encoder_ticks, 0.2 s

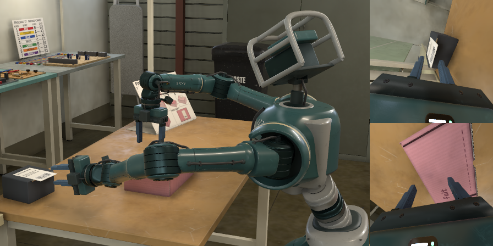R joints 105 17 -90 73 -78 97 -22, 523 -58 136, 1 1 -100, -98 20 -1, 79. L joints 98 43 -120 88 -11 -34 29, 710 235 89, 98 -14 -17, -17 2 -98, 36. Torso joints 246. Base. Camera -164 1564 660, 32 -91 -25, -94 -33 1
3242,2238,1020,2877,1165,3150,1803,79,3165,2541,683,3044,1927,1656,2373,36,246,0,0,2048

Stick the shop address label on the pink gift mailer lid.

3243,2238,1020,2877,1165,3151,1802,79,3136,2503,693,2971,1907,1684,2399,36,245,0,0,2048
